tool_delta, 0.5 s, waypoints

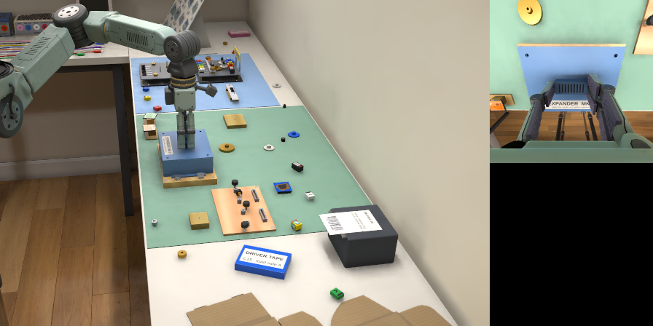R -143 709 1439, 0 100 0, 19 0 -98, 54. Base. Camera 1578, 1 48 88, 100 -2 0

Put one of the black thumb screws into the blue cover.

R500500492500500500515 B500500500
